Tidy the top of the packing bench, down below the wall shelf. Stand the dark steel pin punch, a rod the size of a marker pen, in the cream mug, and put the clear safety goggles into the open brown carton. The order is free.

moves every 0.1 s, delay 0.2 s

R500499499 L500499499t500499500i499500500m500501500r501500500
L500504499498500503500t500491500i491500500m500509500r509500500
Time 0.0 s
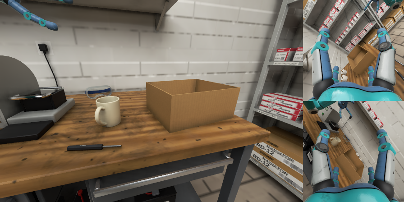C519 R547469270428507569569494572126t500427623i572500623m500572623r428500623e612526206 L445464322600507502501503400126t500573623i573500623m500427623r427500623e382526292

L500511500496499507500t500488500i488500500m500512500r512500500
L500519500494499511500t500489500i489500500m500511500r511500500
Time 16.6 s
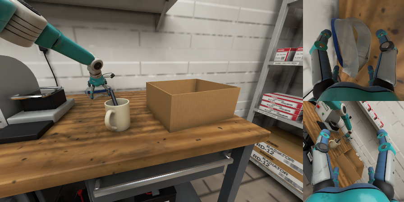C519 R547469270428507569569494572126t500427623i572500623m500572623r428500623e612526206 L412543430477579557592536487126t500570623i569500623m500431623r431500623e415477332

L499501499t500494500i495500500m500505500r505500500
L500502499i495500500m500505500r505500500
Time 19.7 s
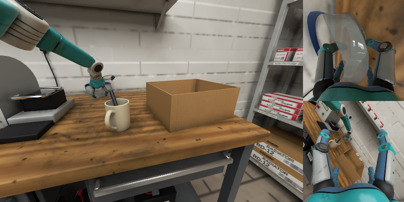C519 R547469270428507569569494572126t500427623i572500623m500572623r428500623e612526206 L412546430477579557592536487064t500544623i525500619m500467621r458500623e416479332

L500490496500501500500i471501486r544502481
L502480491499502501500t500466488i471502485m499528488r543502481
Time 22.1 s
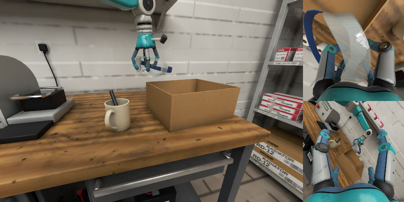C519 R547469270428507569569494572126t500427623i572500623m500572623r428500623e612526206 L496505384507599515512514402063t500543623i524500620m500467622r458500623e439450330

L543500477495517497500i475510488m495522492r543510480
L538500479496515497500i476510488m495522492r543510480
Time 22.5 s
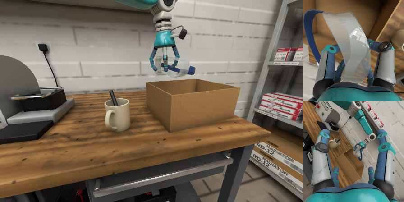C519 R547469270428507569569494572126t500427623i572500623m500572623r428500623e612526205 L515506374514599504487506401063t500543623i524500621m500467622r458500623e452453329

L510504494499504499500i476511489m494521493r542511481
Li477512489m494520493r542511480
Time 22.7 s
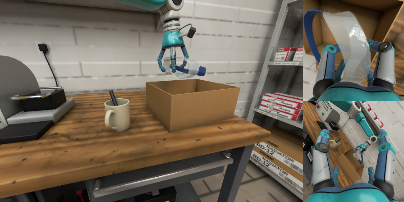C519 R547469270428507569569494572126t500427623i572500623m500572623r428500623e612526205 L522507371515599501479504402063t500543623i524500621m500467622r458500623e455455329

Li477512489m494520493r542511480
Li477512489m494520493r542511480
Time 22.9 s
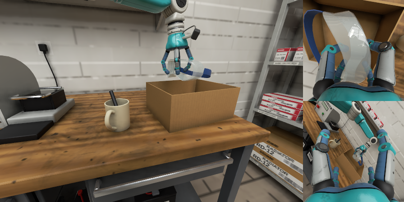C519 R547469270428507569569494572126t500427623i572500623m500572623r428500623e612526205 L523508370516599500477504403063t500543623i524500621m500467622r458500623e456456329

Li477512489m494520493r542512480
Li477512489m493520493r542512480
L500504499500500499500i477512490m493520493r542512480
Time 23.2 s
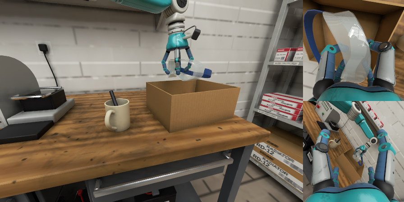C519 R547469270428507569569494572126t500427623i572500623m500572623r428500623e612526205 L523508370516599500477504403063t500543623i524500621m500467622r458500622e456456329

L500515499500500498500i477512490m493520493r542512480
L500528500i478512490m493520493r542512480
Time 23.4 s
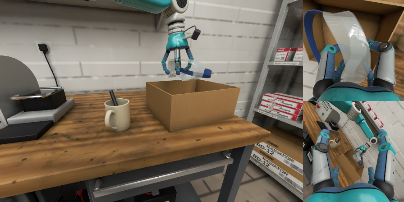C519 R547469270428507569569494572126t500427623i572500623m500572623r428500623e612526205 L523509370516599500477504403063t500543623i524500621m500467622r458500622e456456329

L500536500500500499500i478512490m493520493r542512481e499517504
L500541499i478512490m493520493r542512481e500518503
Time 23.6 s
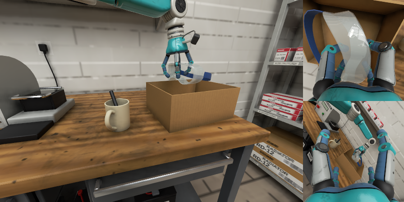C519 R547469270428507569569494572126t500427623i572500623m500572623r428500623e612526205 L523515370517599500477504403063t500543623i524500621m500467622r458500622e455459330

L499543498i478512490m492520493r542512480e501520503
L499541498i478512490m492520493r542512480
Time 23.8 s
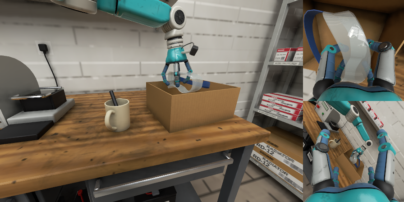C519 R547469270428507569569494572126t500427623i572500623m500572623r428500623e612526205 L524524371518598500477504403063t500543623i524500621m500467622r458500622e455463330

L499534499i478512490m492520493r542512480
L499529499i478512490m492520493r542512480
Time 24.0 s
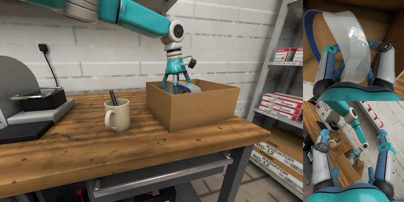C519 R547469270428507569569494572126t500427623i572500623m500572623r428500623e612526205 L524534370517598500477504403063t500543623i524500621m500467622r458500622e456468331

L500523499i478512490m492520493r542512480
L500518499i478512491m492520493r542512481
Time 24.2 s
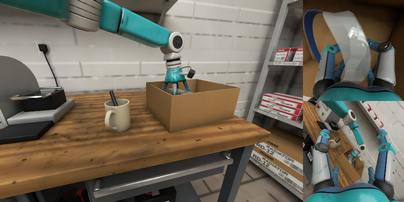C519 R547469270428507569569494572126t500427623i572500623m500572623r428500623e612527205 L523541370517598500477504403063t500543623i524500621m500467622r458500622e456472331

L499515499i479512491m492520493r542512481
L500510499i479512491m491520493r542512481
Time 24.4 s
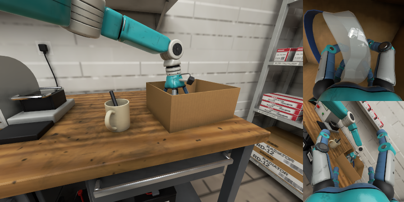C519 R547469270428507569569494572126t500427623i572500623m500572623r428500623e612527205 L523545370517598500478504403063t500543623i524500621m500467622r458500622e457475331

L499505499i479512491m491520493r542512481
Li479512491m491520493r542512481
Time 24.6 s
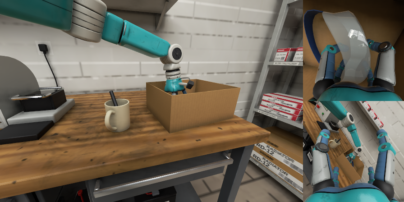C519 R547469270428507569569494572126t500427623i572500623m500572623r428500623e612527205 L524547371518598501478505403063t500543623i524500621m500467622r458500622e457476331

L499505499500501500500i479512491m491520493r542512481
Li479512491m491520493r542512481
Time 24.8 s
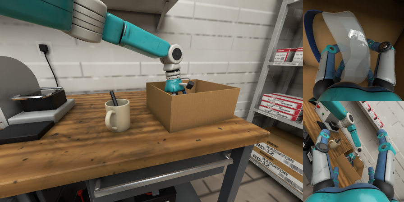C519 R547469270428507569569494572126t500427623i572500623m500572623r428500623e612527205 L524547371518598500478505403063t500543623i524500621m500466622r458500622e457476331

Li479512491m491520493r542512481
Lt500482496i488504496m497510497r525506493
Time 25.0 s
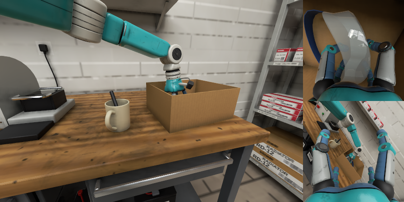C519 R547469270428507569569494572126t500427623i572500623m500572623r428500623e612527205 L524547371518598500477505403064t500543623i524500621m500466622r458500622e457476331

L499505499500500500500t500501500i499500500m500501500r500500501
Lt500501500i501500500m500499500r499500500
L499505499t500502500i503500500m500497500r498500500
Lt500502500i504500500m500496500r498500500
Lt500506500i514500501m500487500r494500500
